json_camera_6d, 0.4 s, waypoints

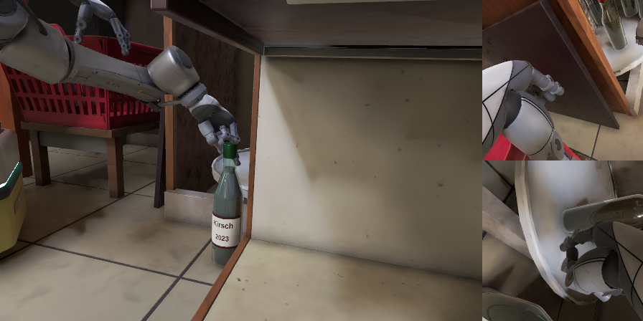R -36 -3 718, 31 93 -22, 58 1 82, 0, tips 27 85 102, 31 116 132, 5 44 71, -11 41 63. L -376 -302 831, -5 97 24, -88 7 -47, 104, tips 9 10 133, 25 -112 135, 7 -113 135, -11 -113 131. Camera 250, 4 -97 -24
{"right": {"position": [-0.036, -0.003, 0.718], "rotation": [-0.758, 0.379, 0.531, 0.576, 0.006, 0.817], "gripper": 0.000, "thumb": [0.027, 0.085, 0.102], "index": [0.031, 0.116, 0.132], "middle": [0.005, 0.044, 0.071], "ring": [-0.011, 0.041, 0.063]}, "left": {"position": [-0.376, -0.302, 0.831], "rotation": [0.475, 0.228, -0.850, -0.879, 0.073, -0.471], "gripper": 0.104, "thumb": [0.009, 0.010, 0.133], "index": [0.025, -0.112, 0.135], "middle": [0.007, -0.113, 0.135], "ring": [-0.011, -0.113, 0.131]}}

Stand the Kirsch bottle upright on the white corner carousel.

{"right": {"position": [-0.085, 0.015, 0.706], "rotation": [-0.629, 0.621, 0.468, 0.479, -0.164, 0.862], "gripper": 0.000, "thumb": [0.027, 0.085, 0.102], "index": [0.031, 0.119, 0.131], "middle": [0.006, 0.044, 0.069], "ring": [-0.011, 0.041, 0.063]}, "left": {"position": [-0.377, -0.302, 0.831], "rotation": [0.474, 0.229, -0.850, -0.879, 0.074, -0.471], "gripper": 0.104, "thumb": [0.009, 0.010, 0.133], "index": [0.025, -0.112, 0.135], "middle": [0.007, -0.113, 0.135], "ring": [-0.011, -0.113, 0.131]}}
